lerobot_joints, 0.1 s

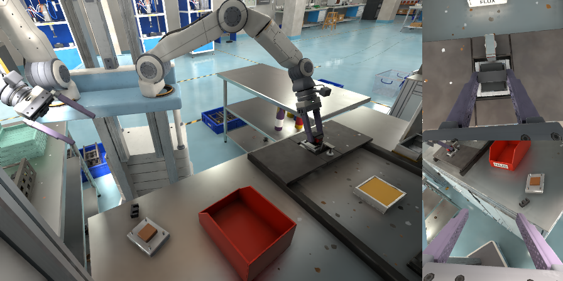R joints 2 9 145 79 52 64, 565 -7 240, 16 77 -61, 78 -48 -40, 80. L joints 75 56 77 42 36 94, 532 739 83, 46 17 -87, 35 -94 0, 43. Torso joints 807. Camera 1108 290 521, -82 9 -57, 15 99 -5
{"right_j1.pos": 2.2, "right_j2.pos": 8.5, "right_j3.pos": 145.0, "right_j4.pos": 78.6, "right_j5.pos": 52.5, "right_j6.pos": 64.3, "right_grip.pos": 100, "left_j1.pos": 74.7, "left_j2.pos": 56.3, "left_j3.pos": 76.7, "left_j4.pos": 42.3, "left_j5.pos": 36.4, "left_j6.pos": 93.6, "left_grip.pos": 54, "t1.pos": 806.5}

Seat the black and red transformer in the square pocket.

{"right_j1.pos": 2.3, "right_j2.pos": 8.5, "right_j3.pos": 145.0, "right_j4.pos": 78.6, "right_j5.pos": 52.5, "right_j6.pos": 64.3, "right_grip.pos": 100, "left_j1.pos": 74.6, "left_j2.pos": 57.4, "left_j3.pos": 76.6, "left_j4.pos": 43.1, "left_j5.pos": 35.6, "left_j6.pos": 92.7, "left_grip.pos": 42, "t1.pos": 806.6}
